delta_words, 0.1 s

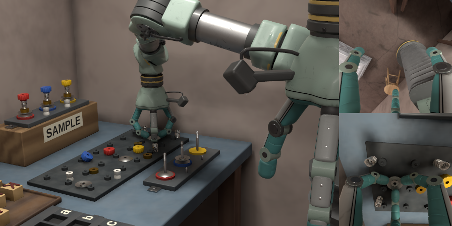R -54 456 1328, -1 100 0, -83 0 -56, 28, tips 0 -24 132, 19 10 132, -19 11 132. L 148 210 447, 0 100 0, -59 0 81, 142, tips 0 82 147, 71 -41 147, -71 -41 147. Base. Camera 468, -1 28 96, 100 2 0

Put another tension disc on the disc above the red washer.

R right 1 up 3 close 15t500504498i495497497m505497497 L tipaway 0 B500500500
